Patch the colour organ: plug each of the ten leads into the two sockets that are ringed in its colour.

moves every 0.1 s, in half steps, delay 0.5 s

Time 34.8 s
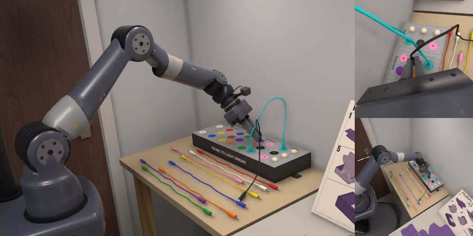C518 R555616542554579471453500412009e466526516

hold
R498504499
R500512500498500499500
R500514500
R498512499
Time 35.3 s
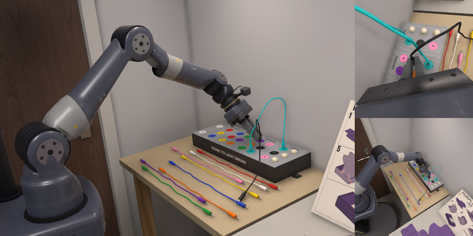C518 R555616542554579471453500412009e466526516

R498514496
R498518496
R500522497
R500526497
R500528497
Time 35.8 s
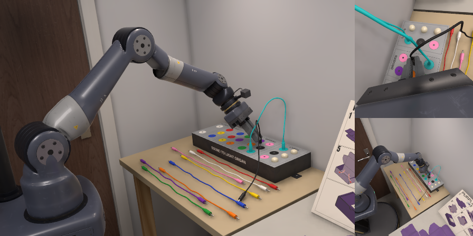C518 R555619542555578470453499412009e467528517

R500524497
R500526497
R500524497
R500518497
R500510497
